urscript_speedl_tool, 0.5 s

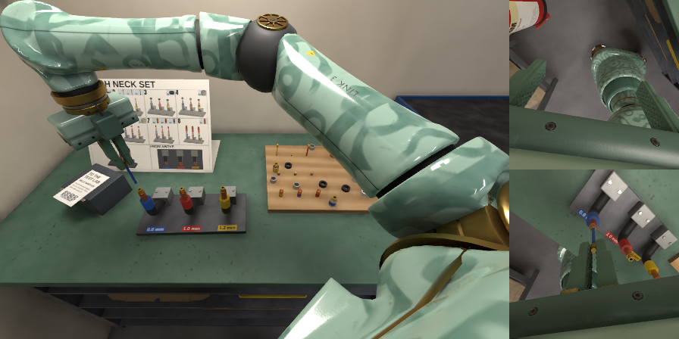R -266 281 316, 2 100 1, 58 -1 82, 7. L -409 215 -46, 0 100 0, 77 0 64, 110. Base. Head -40 44. Camera 514, 0 69 72, 100 0 0

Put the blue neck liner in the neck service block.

speedl(in_tool([-0.013, -0.005, 0.023, 0.00, 0.00, 0.00]), a=5) # right
rq_move(255) # right
speedl(in_tool([0.000, 0.000, 0.000, 0.00, 0.00, 0.00]), a=5) # left
rq_move(0) # left
set_base([0.000, 0.000, 0.000])
set_head([0.00, 0.00])
